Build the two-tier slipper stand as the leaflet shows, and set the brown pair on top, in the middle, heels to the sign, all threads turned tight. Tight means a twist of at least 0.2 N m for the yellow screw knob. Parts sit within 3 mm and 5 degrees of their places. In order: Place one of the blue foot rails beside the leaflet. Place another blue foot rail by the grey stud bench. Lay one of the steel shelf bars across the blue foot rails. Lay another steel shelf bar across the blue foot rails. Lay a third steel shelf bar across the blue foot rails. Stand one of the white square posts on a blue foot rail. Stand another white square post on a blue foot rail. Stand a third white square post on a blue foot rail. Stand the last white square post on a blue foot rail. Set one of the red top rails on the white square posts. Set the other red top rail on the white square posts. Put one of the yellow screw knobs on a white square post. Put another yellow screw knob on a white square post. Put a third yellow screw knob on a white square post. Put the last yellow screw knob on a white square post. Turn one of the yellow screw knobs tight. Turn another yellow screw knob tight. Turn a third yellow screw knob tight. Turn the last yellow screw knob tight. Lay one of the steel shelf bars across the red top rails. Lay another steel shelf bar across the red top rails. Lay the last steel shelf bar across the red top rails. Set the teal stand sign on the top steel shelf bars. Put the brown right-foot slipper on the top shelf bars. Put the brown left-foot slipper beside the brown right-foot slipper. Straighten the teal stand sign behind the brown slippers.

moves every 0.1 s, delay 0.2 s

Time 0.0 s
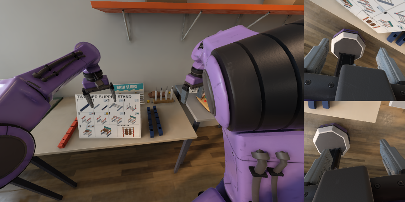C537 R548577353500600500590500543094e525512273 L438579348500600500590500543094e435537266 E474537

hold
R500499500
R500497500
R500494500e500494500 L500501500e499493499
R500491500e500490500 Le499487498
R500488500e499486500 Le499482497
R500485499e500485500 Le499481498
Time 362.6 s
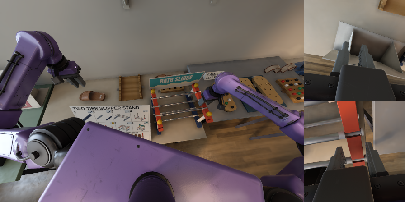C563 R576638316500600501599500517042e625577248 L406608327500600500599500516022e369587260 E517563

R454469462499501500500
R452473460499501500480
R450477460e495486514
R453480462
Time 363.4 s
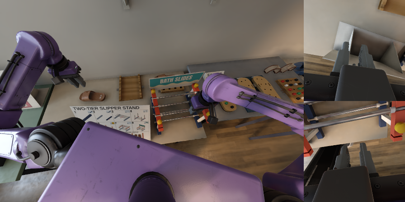C563 R548621293501600500599499516022e622567255 L406608327500600500599500516022e370587260 E517563

hold
hold
hold
R502489499 L494494508500506499540
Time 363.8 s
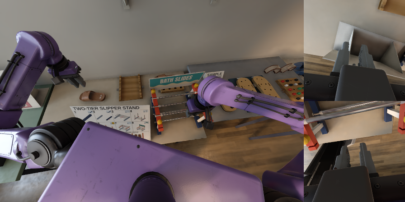C563 R546620292500600500599500516022e621566256 L406608327500600500599500516022e369587260 E517563

R506478497e503490492 L488489516500513499540e498489510
R518467493e509486479 L481486525500519499540e498485516
R530464488e515487464 L478488529500522499540e498485516
R543467483e519493449 L476493531500524498532
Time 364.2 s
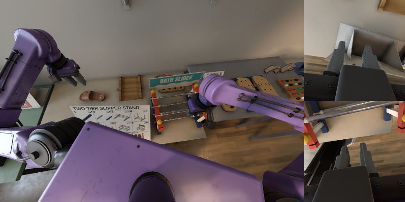C563 R548614291500600500599500516022e623563253 L403605332501600500600499504062e369584263 E517563

R552473479 L476500531500524498500
R558481476 L477509531500524499500
R561488475 L478517529500524499500
R562494475 L480525526500524499500
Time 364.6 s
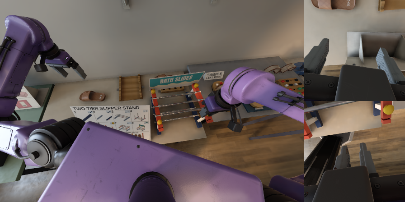C563 R561605286500600500599500516022e629562233 L396604341503600499598497480094e369581269 E517563

R562498474 L482530522501524499500
R562500474 L485535519501524499500
R563503474 L488537516500524499500
R563505474 L490539513500524499500e503509505
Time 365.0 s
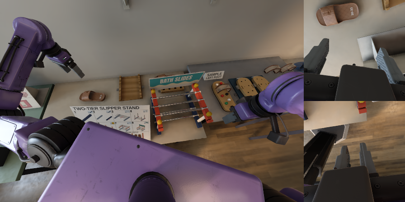C563 R582603277499600501599501516022e629567207 L389612350504600497588495453094e370583273 E517563

R563506475 L491541511500524499500e503510505
R563508475e480512455 L493542509500524499500e503510504
R562509475 L494542507499524499500e502503505
R560510475 L495542506499524499500e501497505
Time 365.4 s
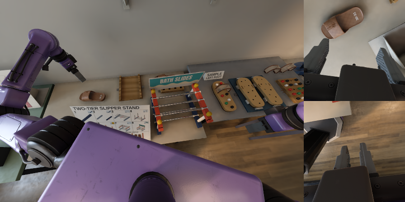C563 R603604269499600501599501516022e623573189 L385625355505600495571493430094e371585276 E517563

R554510477 L496542505499524499500
R538507484 L497543503499524499500
L497543503500524499500e501487511
R507501497 L498544503500524499500
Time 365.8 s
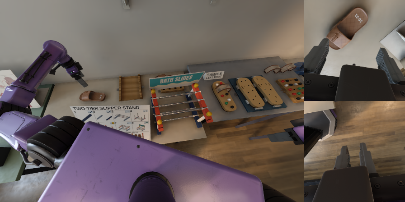C563 R623607261499600500599501516022e618576180 L384640357504600492548491413094e372583278 E517563

L498543502499524500500
Re499500500 L497543501499524500500e510456532
L497541500499523500500
R501501500 L499542500500520500500
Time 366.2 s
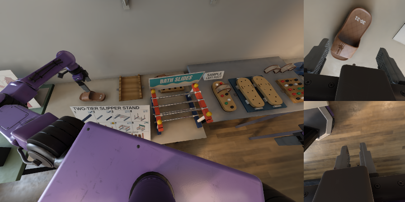C563 R626608259500600500599500516022e618576179 L384655357503599489521489403094e374572285 E517563

L501538500500516500500
L500527500
L500514500
hold
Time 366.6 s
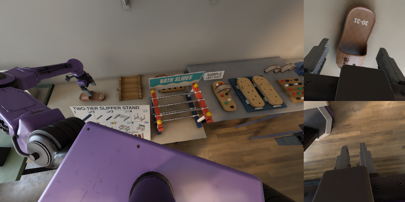C563 R626608259500600500599500516022e617576179 L382668357500599488499488401094e379565296 E517563

hold
hold
hold
hold
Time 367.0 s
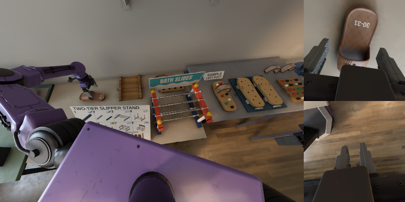C563 R626608260500600500599500516022e618576179 L383670357500599488497488401094e380565297 E517563

L500510498500502500500
L501520496500503500500
L501529495
L501532495
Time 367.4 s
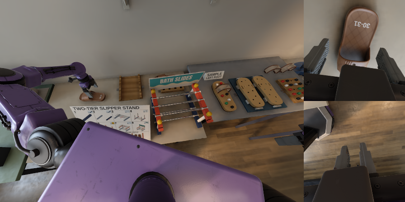C563 R626608260500600500599500516022e618576179 L383673357499599488496488401094e381566298 E517563

L500530496
L500525497
L500515498
L500507499
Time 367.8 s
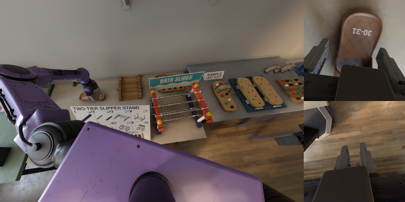C563 R626608259500600500599500516022e618576179 L383684355499599488495488401094e384569303 E517563

hold
hold
hold
L500500500500500500473
hold
